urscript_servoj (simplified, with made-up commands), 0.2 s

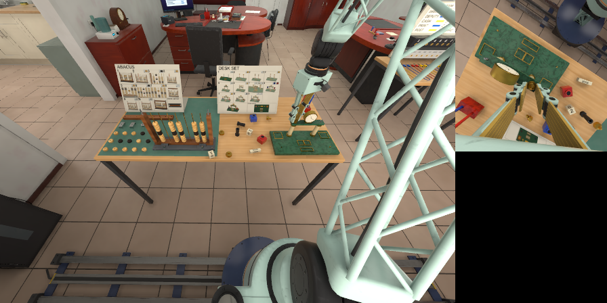R joints 12 31 110 0 40 144, 716 -151 916, 0 0 -100, -40 91 0, 25. Torso joints 24. Base. Camera 55 211 1447, 62 1 -79, 1 -100 0
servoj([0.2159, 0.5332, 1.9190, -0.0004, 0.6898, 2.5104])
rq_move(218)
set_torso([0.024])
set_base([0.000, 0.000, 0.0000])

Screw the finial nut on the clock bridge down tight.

servoj([0.2168, 0.5323, 1.9208, -0.0018, 0.6865, 2.5552])
rq_move(227)
